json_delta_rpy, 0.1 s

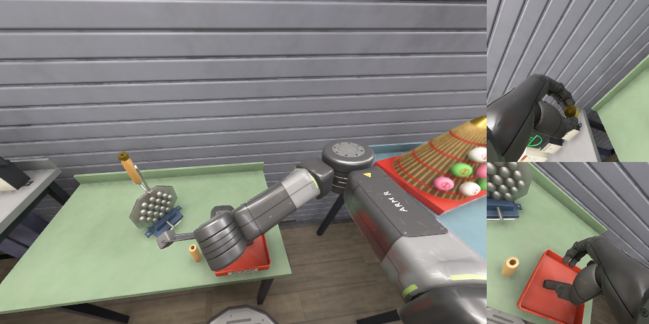R 330 34 146, 0 0 -100, 100 -2 0, 40, tips 15 19 124, 24 74 125, 6 74 125, -10 40 66, -22 39 59. L 391 527 431, 32 26 -91, -95 8 -30, 17, tips 15 -30 124, 23 -63 125, 6 -62 124, -10 -43 56, -22 -42 50. Base. Camera 96 -5 627, 74 -8 -66, -10 -100 1

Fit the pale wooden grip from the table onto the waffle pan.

{"right": {"position": {"x": -1.2, "y": 6.5, "z": 3.2}, "rotation": {"roll": 3.1, "pitch": -0.2, "yaw": -2.1}, "grip": 0.41}, "left": {"grip": 0.02}}
